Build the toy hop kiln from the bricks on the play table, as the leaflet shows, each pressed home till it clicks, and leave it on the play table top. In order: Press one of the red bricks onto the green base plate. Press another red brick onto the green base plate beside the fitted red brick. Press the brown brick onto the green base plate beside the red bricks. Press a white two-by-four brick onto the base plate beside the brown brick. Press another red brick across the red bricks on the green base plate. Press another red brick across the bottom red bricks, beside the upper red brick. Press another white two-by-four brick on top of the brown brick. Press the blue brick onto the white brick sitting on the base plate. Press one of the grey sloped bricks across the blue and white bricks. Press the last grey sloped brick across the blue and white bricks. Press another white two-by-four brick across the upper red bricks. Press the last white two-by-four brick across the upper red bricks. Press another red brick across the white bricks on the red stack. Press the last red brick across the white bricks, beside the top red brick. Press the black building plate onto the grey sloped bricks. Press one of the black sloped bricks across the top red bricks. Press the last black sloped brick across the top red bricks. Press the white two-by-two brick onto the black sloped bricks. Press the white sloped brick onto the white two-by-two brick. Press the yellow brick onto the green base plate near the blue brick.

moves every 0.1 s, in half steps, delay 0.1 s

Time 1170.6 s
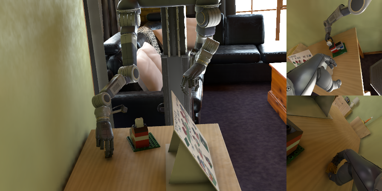C520 R445694615489599497524500403026t515526624i523567625m506566625r490540562l479540556e470633712 L547650675500600500587500550044t515483624i524424625m506424625r490460566l479461560e565638749

R510440541m500484493r500500497l500500498
R516424570
R523418592i498483494r500501497l500501498
R535428603
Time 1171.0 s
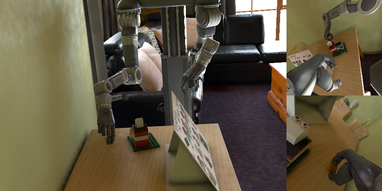C520 R447683624488599496524499403026t515526624i523566625m506566625r490540559l479540554e473638721 L547650675500600500587500550044t515483624i524424625m506424625r490460566l479461560e565638749

R545442603
R557464592r500501499l500501499
R571484580
R587496564503498500500
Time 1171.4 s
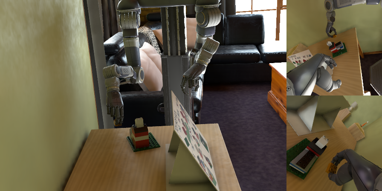C520 R458670647488599496524499403026t515526624i524566625m506566625r490541557l478541552e477643741 L547650675500600500587500550044t515483624i524424625m506424625r490460566l479461560e565638749

R597500549r499501499
R598504535
R593508524
R579522517
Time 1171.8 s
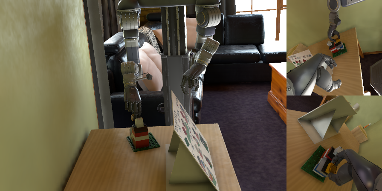C520 R479670657488599497525500403026t515526624i524566625m506566625r490542556l478542551e476643756 L547650675500600500587500550044t515483624i524424625m506424625r490460566l479461560e565638749

R562540512
R543556508
R525566506
R512562504
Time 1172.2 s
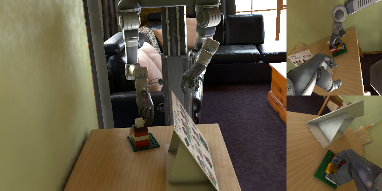C520 R491680659488599498525501403026t515526624i524566625m506566625r490542556l478542551e474643760 L547650675500600500587500550044t515483624i524424625m506424625r490460566l479461560e565638749

R503550502
R500534503
R499516502
R500504500
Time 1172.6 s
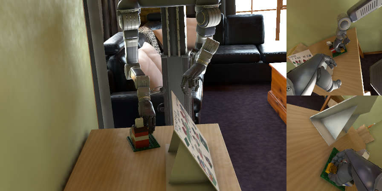C520 R492690660488599498525501403026t515526624i524566625m506566625r490542556l478542551e473642761 L547650675500600500587500550044t515483624i524424625m506424625r490460566l479461560e565638749

hold
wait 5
R500506503
R502514504500498500500
R503512502
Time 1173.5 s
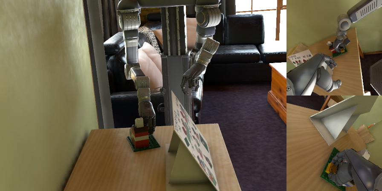C520 R492691659488599497525500403026t515526624i524566625m506566625r490542556l478542551e473642761 L547650675500600500587500550044t515483624i524424625m506424625r490460566l479461560e565638749

R502504501
R499500502
hold
hold
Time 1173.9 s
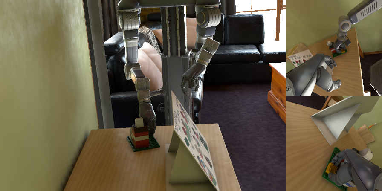C520 R492693659488599497526500403026t515526624i524566625m506566625r490542556l478542551e473642761 L547650675500600500587500550044t515483624i524424625m506424625r490460566l479461560e565638749

R500500503
R502500504
R503500502
R502504501
